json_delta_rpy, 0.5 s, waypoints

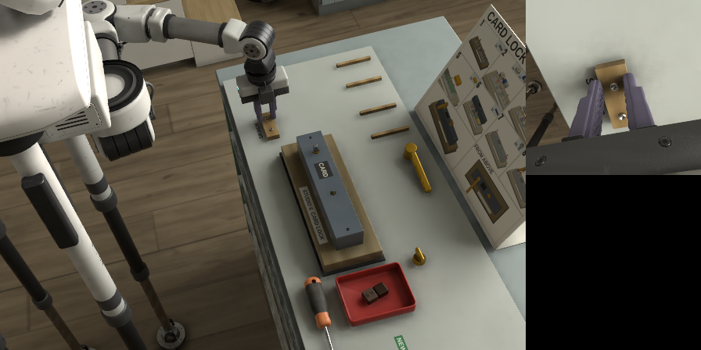R 542 196 888, -1 0 -100, 100 0 -1, 22. Base. Camera 374 -912 2013, 8 64 -77, 97 -24 -10

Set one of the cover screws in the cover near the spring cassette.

{"arm": {"position": {"x": -0.2, "y": 0.0, "z": 7.0}, "rotation": {"roll": 0.0, "pitch": -0.1, "yaw": 0.0}, "grip": 0.00}, "base": {"forward": -0.5, "left": -0.1, "turn_left": 0.0}}
